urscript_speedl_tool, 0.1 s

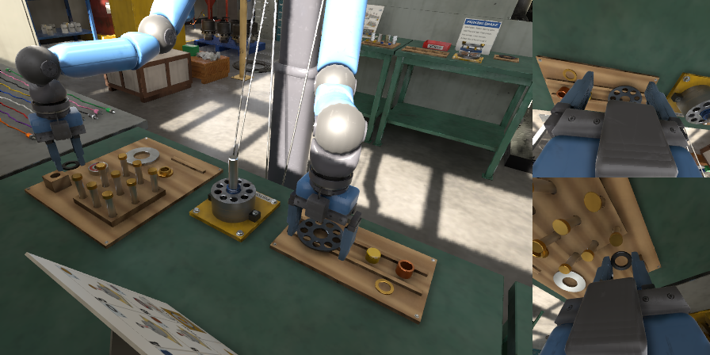R -447 416 662, 0 100 0, -79 -1 -61, 36. L 119 420 439, 0 100 0, -84 0 55, 94. Base. Camera 516, 3 55 83, 100 -5 0

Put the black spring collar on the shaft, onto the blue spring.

speedl(in_tool([0.132, -0.166, -0.050, 0.02, -0.01, 0.54]), a=5) # right
rq_move(183) # right
speedl(in_tool([0.000, 0.000, 0.000, 0.00, 0.00, 0.00]), a=5) # left
rq_move(0) # left
set_base([0.000, 0.000, 0.00])
